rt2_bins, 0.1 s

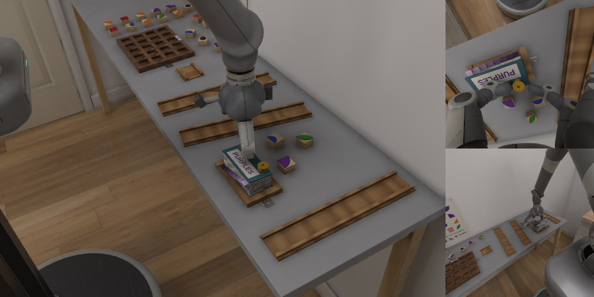R 577 -135 69, 0 0 -100, 26 97 0, 29, tips 0 -27 158, 30 125 157, 0 25 160, -30 125 156. Camera 297 -844 723, 23 72 -66, 93 -36 -7

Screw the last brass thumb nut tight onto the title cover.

0 128 128 128 128 128 173 206 128 128 128 128 128 128 128 128 128 128 128 128
